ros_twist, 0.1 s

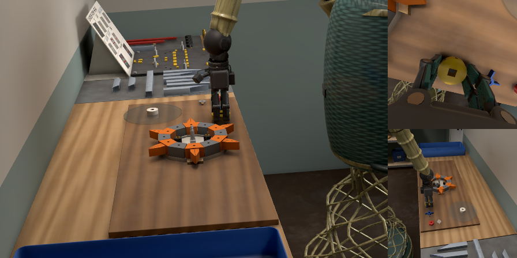R 513 -104 42, 0 0 -100, 10 -99 0, 58. Camera 440 1735 704, 8 -93 -36, -100 -6 -6

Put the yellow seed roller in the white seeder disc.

twist: {linear: {x: 0.029, y: 0.083, z: 0.160}, angular: {x: 0.00, y: 0.00, z: 0.00}}
gripper: {position: 0.048}
